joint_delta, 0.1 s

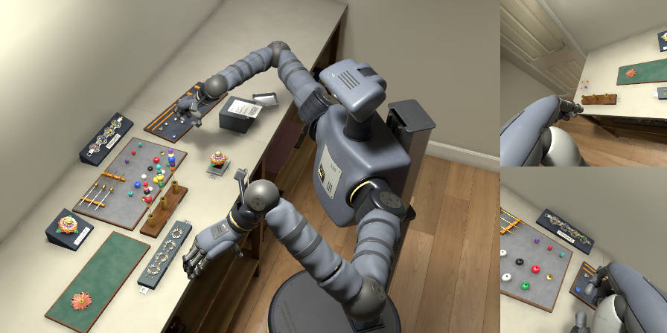R joints 126 88 -120 124 56 -88 81, 450 -460 152, 3 -2 -100, 69 -72 3, 14, tips 17 27 106, 17 67 108, 6 43 74, -10 40 66, -21 39 60. L joints 110 57 -68 98 82 -98 39, 531 300 374, 0 0 -100, -100 0 0, 96, tips 15 12 123, 21 -106 124, 4 -106 125, -13 -107 122, -28 -104 102. Torso joints 659. Base. Camera 676 1073 1420, -20 -69 -69, -96 27 1

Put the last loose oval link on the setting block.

R492556525444489532400501t500500500i500500500m499500500r500500500l500500500 B500500500
